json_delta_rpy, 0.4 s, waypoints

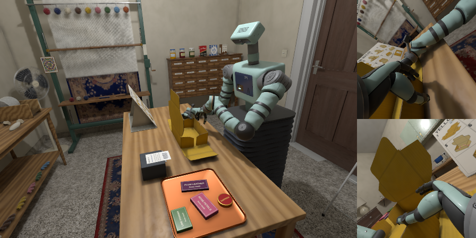R 475 -107 82, 1 100 0, 99 -1 12, 75, tips 21 -2 105, 17 82 105, 2 89 104. L 367 -79 66, 6 -11 -99, -42 90 -12, 48, tips 13 -9 105, 17 -69 105, 3 -70 105. Base. Camera 788 1000 576, -22 -90 -39, -96 26 -6

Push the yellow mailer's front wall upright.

{"right": {"position": {"x": 0.6, "y": 0.0, "z": -9.0}, "rotation": {"roll": 0.2, "pitch": 0.8, "yaw": 0.1}, "thumb": {"thumb_x": -10.1, "thumb_y": -0.2, "thumb_z": 0.4}, "index": {"index_x": 0.0, "index_y": -2.0, "index_z": 1.0}, "middle": {"middle_x": -1.7, "middle_y": -2.1, "middle_z": 1.1}}, "left": {"position": {"x": 1.0, "y": 0.0, "z": -1.1}, "rotation": {"roll": 0.1, "pitch": 0.1, "yaw": 0.2}, "thumb": {"thumb_x": 0.1, "thumb_y": 0.2, "thumb_z": 0.0}, "index": {"index_x": 0.0, "index_y": -0.2, "index_z": 0.0}, "middle": {"middle_x": 0.9, "middle_y": 1.1, "middle_z": 0.0}}, "base": {"forward": 0.1, "left": -0.1, "turn_left": 0.0}}
